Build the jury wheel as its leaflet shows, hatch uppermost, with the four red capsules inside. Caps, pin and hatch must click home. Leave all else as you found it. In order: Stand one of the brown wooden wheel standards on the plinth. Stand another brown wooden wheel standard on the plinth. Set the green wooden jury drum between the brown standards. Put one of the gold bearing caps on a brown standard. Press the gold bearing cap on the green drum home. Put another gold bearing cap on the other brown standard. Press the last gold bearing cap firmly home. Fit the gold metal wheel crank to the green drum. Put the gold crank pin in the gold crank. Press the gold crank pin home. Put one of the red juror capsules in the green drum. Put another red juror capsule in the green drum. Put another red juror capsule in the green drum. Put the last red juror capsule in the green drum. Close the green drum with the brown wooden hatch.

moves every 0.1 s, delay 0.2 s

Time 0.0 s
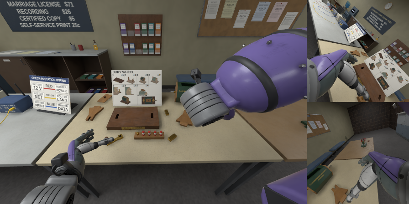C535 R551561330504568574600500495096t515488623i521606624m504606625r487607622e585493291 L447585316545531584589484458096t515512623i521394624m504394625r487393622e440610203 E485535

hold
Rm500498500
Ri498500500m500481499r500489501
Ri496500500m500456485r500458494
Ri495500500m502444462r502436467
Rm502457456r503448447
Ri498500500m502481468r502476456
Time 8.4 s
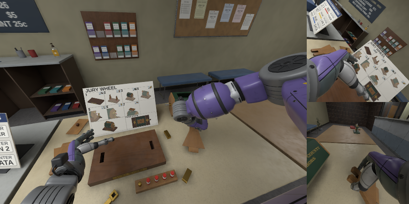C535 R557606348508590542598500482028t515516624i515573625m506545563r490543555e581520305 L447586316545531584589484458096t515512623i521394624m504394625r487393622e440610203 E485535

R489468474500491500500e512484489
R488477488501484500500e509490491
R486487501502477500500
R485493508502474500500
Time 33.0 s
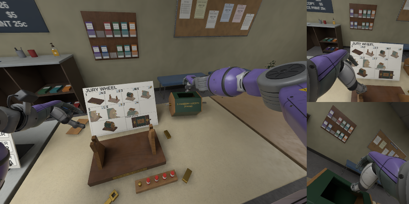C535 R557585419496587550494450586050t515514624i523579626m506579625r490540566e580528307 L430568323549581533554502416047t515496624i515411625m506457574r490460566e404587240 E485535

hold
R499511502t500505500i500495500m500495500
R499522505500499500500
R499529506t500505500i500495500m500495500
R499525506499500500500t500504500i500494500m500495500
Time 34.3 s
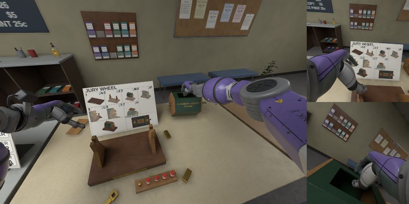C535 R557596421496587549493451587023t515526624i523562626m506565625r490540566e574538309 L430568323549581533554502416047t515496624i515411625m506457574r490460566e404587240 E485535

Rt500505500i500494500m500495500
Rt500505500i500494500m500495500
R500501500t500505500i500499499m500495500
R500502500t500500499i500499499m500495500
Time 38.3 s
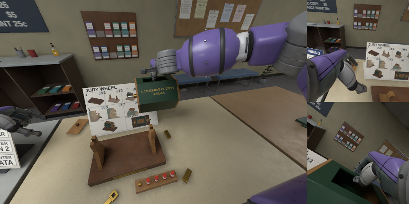C535 R499552384491587548485451586004t515535624i524554626m507555625r490543555e572504304 L399568315549581533554502416047t515496624i515411625m506457574r490460566e395583226 E485535

B478478500
B472473500
R503496496 B471471500
B474474500
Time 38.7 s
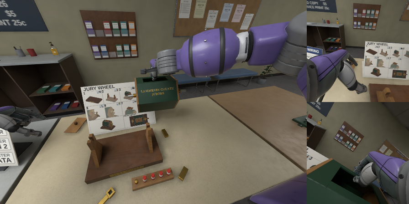C535 R500552384492587548485451586005t516535624i524554626m507554625r490543555e573504303 L399568315549581532553501415047t515496624i515411625m506457574r490460566e395583225 E485535

B479479500
B487487500
Rt508543474
hold
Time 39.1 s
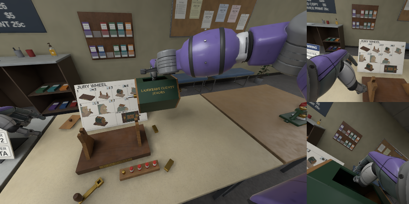C535 R499551384491587548485451586004t515535623i524554626m507554625r490543555e572504304 L399568315549581533554502416047t515496624i515411625m506457574r490460566e394583226 E485535

R497499501498500499500
hold
R502497498
hold
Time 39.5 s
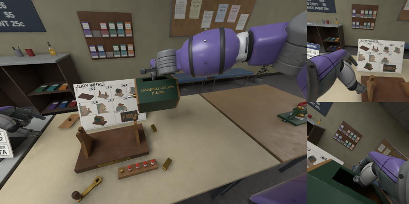C535 R499552384492587548485451586004t516535623i524554626m507554624r490543555e573504304 L399568315549581532554501416047t515496624i515411625m506457574r490460566e395583225 E485535

hold
hold
hold
hold
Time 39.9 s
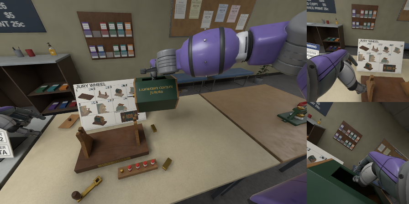C535 R499552384492587548485451586003t517535623i524553626m507553624r490543555e572504304 L399568315549581533554502416047t515496624i515411625m506457574r490460566e395583226 E485535

R501498499
R502498500 B500500501
R504498500t505543474m498481488 B499501503
R506497500499501500500 B499501505
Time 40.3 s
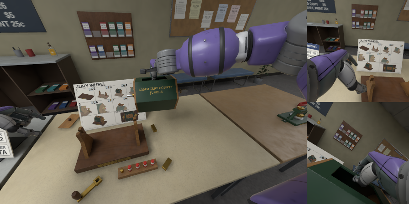C535 R499552384492587548485451586003t517535623i524553626m507553624r490543555e572504304 L399568315549581533554502416047t515496624i515411625m506457574r490460566e395583226 E485535

R508497500499502500500 B498501506
R511497502 B498502507
R513498502498502500500 B497502509
R514498502 B497502511
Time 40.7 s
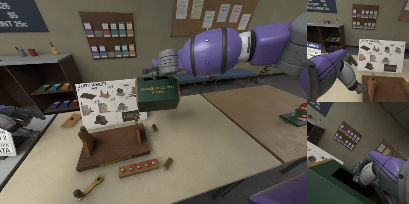C535 R502551385492587548486451586003t517535623i524553626m506553624r490543555e574504303 L399568315549581533554502416047t515496624i515411625m506457574r490460566e394583225 E485535

R516498503499503499500 B496503513
R520498503499503499500 B496503514
R520497503499503500500 B495503515
R522498503498503500500 B495503516
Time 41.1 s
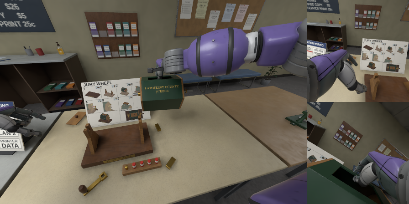C535 R508552386494587548489451587003t517536623i524553626m506553624r490543555e576504302 L399568315549581533554502416047t515496624i515411625m506457574r490460566e394583226 E485535

R525498503498504500500t505542475e514505495 B495504517
R526498503499504500500e514506495 B495504519
R527498504499504500500e514503493 B494504520
R528498503499504500500e513502493 B494504521
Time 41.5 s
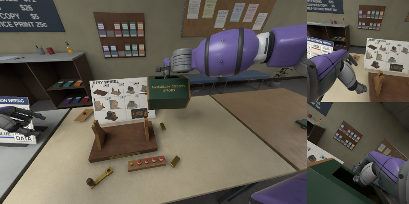C535 R519551388496587548494451587003t516535623i524553626m506553624r490543555e583506300 L399568315549581533554502416047t515496624i515411625m506457574r490460566e394583225 E485535

R530497502499505500500e514502492 B493505522
R530498502498505500500e513502492 B493505522
R531498502498505499500e514503491 B493505523
R533497502499505500500e515501489 B493505524
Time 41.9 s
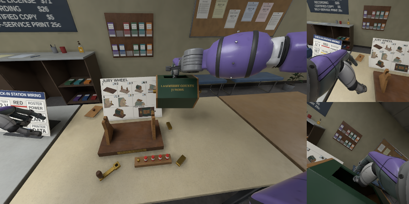C535 R531552390499587549499451587003t516536623i524553626m506553624r490543555e589508297 L399568315549581533554502416047t515496624i515411625m506457574r490460566e394583224 E485535

R534498501499505500500 B493505524
R534498500499505500500 B493505525
R533497500499505500500 B493505525
R534498499498505500500t504542475m499482488 B492505525
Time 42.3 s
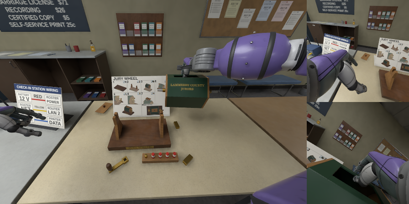C535 R546552391503587549506451587003t516535623i524553626m506553624r490543555e595509292 L399568315549581533554502416047t515496624i515411625m506457574r490460566e394583224 E485535

R534498498498505500500 B492505525
R534498497499505500500 B492505525
R534498498499505500500 B493506525
R533497497499505500500e514510488 B493505524
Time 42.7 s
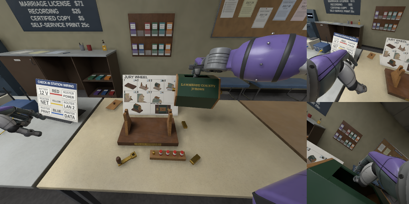C535 R560552391507587548512452587003t515536623i524553626m506553624r490543555e601511287 L399568315549581533554502416047t515496624i515411625m506457574r490460566e394583224 E485535

R532498496498505500500e514510487 B493505524
R532498495498505500500e512509488 B493505523
R531498495499504500500e510506489 B493505523
R529498495499504500500 B493505522
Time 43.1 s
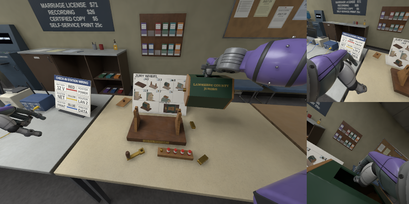C535 R573552390510587547517452586003t515536623i524553626m506554624r490543555e607515283 L399568315549581533554502416047t515496624i515411625m506457574r490460566e395583226 E485535

R528497495499504500500 B493504522
R527498494499504500500 B494504520
R526498494499504501500 B494504520
R525498495498504501500 B495504519
